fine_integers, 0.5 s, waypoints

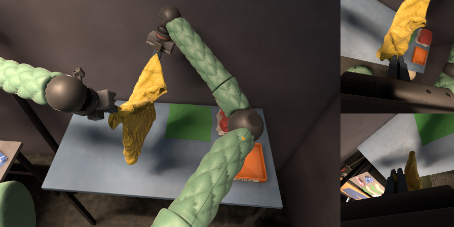R 891 -177 416, -12 32 -94, -30 -91 -27, 4. L 513 -98 524, 50 -24 -83, 6 -95 31, 3. Base. Camera 44 -324 1097, 63 6 -77, 8 -100 -1
89057,-17714,41628,-28005,4087,2379,383,51325,-9756,52373,27525,1962,7197,305,0,0,0

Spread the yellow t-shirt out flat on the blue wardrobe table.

91401,-13934,46859,-29611,1656,-386,613,49710,-9686,50844,27985,672,8340,596,-6,-5,-3
